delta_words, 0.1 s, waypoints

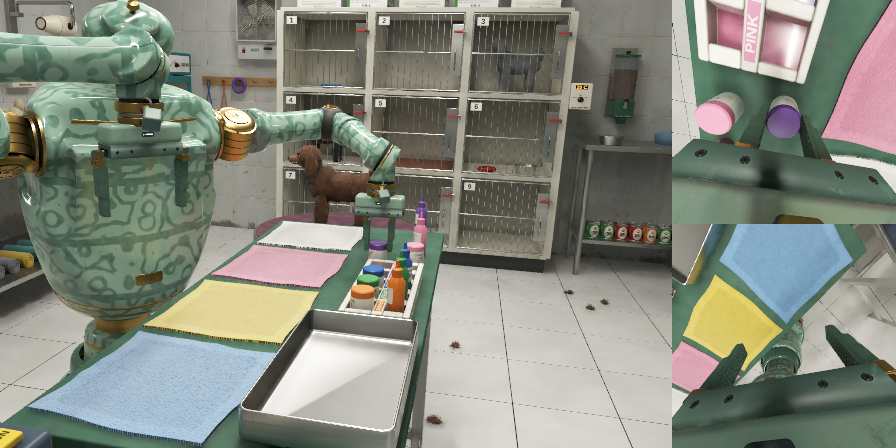R -286 193 881, 0 100 0, -75 0 -66, 110. L 111 383 1348, 0 100 -2, -98 1 22, 44. Base. Camera 430, 1 24 97, 100 -3 0

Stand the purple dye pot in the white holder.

R right 0 L up 30 tipaway 0 close 3 B500500500
